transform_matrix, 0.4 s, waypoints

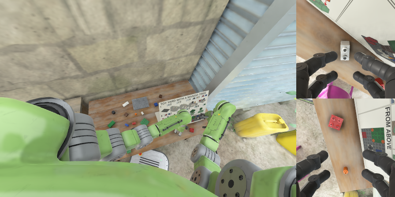R 460 -350 125, 0 0 -100, 94 34 0, 54, tips 18 -35 146, 18 35 147, -18 35 147, -18 -35 147. L 373 -186 43, -7 -16 -98, 93 -38 0, 25, tips 18 21 147, 18 -21 146, -18 -21 146, -18 21 147. Base. Camera 100 15 892, 51 14 -85, 25 -97 0
right matrix: -0.340 0.940 -0.001 0.460 0.940 0.340 0.001 -0.350 0.001 -0.001 -1.000 0.125; gripper: 0.054; thumb: 0.018 -0.035 0.146; index: 0.018 0.035 0.147; middle: -0.018 0.035 0.147; ring: -0.018 -0.035 0.147
left matrix: 0.370 0.927 -0.067 0.373 0.913 -0.376 -0.160 -0.186 -0.174 -0.002 -0.985 0.043; gripper: 0.025; thumb: 0.018 0.021 0.147; index: 0.018 -0.021 0.146; middle: -0.018 -0.021 0.146; ring: -0.018 0.021 0.147
base: 0.000 0.000 0.000

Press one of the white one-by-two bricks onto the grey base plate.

right matrix: -0.348 0.938 0.003 0.461 0.938 0.348 0.002 -0.351 0.001 0.003 -1.000 0.126; gripper: 0.055; thumb: 0.018 -0.036 0.147
left matrix: 0.370 0.926 -0.067 0.372 0.913 -0.376 -0.160 -0.188 -0.173 -0.001 -0.985 0.024; gripper: 0.026; ring: -0.018 0.022 0.147
